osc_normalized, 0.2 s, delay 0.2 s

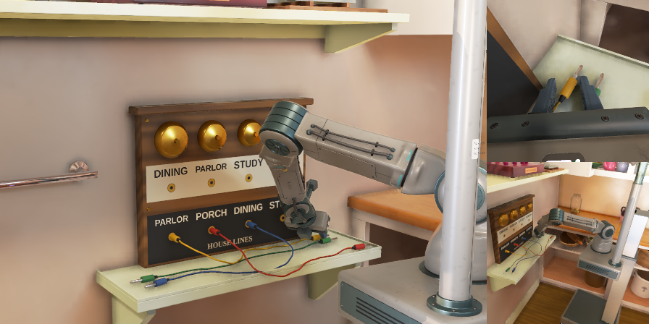R 689 -66 19, 50 -63 -59, -78 -62 0, 34. Base. Camera -910 963 551, 88 -44 -17, -45 -89 0

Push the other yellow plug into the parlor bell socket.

[0.000, 0.000, 0.000, 0.000, 0.000, 0.000, 0.37, 0.000, 0.000, 0.000]
